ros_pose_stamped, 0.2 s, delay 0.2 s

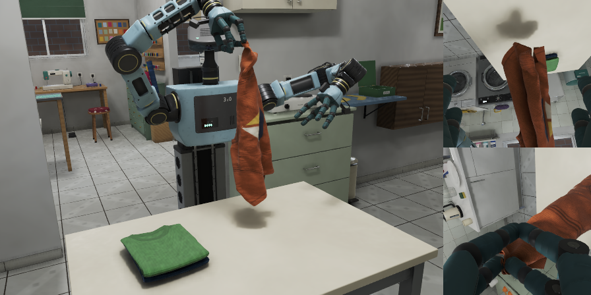R 449 -88 540, 72 11 -69, -70 9 -71, 0, tips 19 -3 131, 19 7 132, -19 -5 128, -19 -20 129. L 444 187 294, -2 -75 -67, 98 -13 12, 112, tips 19 66 131, 19 -66 131, -19 -66 131, -19 66 131. Base. Camera 1395 -575 548, -87 40 -27, 42 90 -4
right_pose: {position: {x: 0.4487, y: -0.0876, z: 0.5395}, orientation: {x: -0.636, y: 0.662, z: -0.227, w: 0.325}}
right_gripper: {position: 0.0000}
right_thumb: {thumb_x: 0.0185, thumb_y: -0.0025, thumb_z: 0.1315}
right_index: {index_x: 0.0186, index_y: 0.0065, index_z: 0.1317}
right_middle: {middle_x: -0.0186, middle_y: -0.0051, middle_z: 0.1278}
right_ring: {ring_x: -0.0186, ring_y: -0.0204, ring_z: 0.1294}
left_pose: {position: {x: 0.4445, y: 0.1868, z: 0.2944}, orientation: {x: 0.701, y: 0.584, z: -0.268, w: 0.308}}
left_gripper: {position: 0.1117}
left_thumb: {thumb_x: 0.0186, thumb_y: 0.0661, thumb_z: 0.1310}
left_index: {index_x: 0.0186, index_y: -0.0661, index_z: 0.1310}
left_middle: {middle_x: -0.0186, middle_y: -0.0661, middle_z: 0.1310}
left_ring: {ring_x: -0.0186, ring_y: 0.0661, ring_z: 0.1310}
base: {forward: 0.0000, left: 0.0000, turn_left: 0.000}

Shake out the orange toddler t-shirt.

right_pose: {position: {x: 0.4511, y: -0.0892, z: 0.5706}, orientation: {x: -0.641, y: 0.641, z: -0.243, w: 0.345}}
right_thumb: {thumb_x: 0.0185, thumb_y: 0.0259, thumb_z: 0.1115}
right_index: {index_x: 0.0186, index_y: -0.0329, index_z: 0.0995}
right_middle: {middle_x: -0.0186, middle_y: -0.0341, middle_z: 0.1018}
right_ring: {ring_x: -0.0186, ring_y: 0.0146, ring_z: 0.1103}
left_pose: {position: {x: 0.4394, y: 0.1867, z: 0.2911}, orientation: {x: 0.641, y: 0.639, z: -0.301, w: 0.301}}
base: {forward: -0.0001, left: 0.0001, turn_left: 0.000}
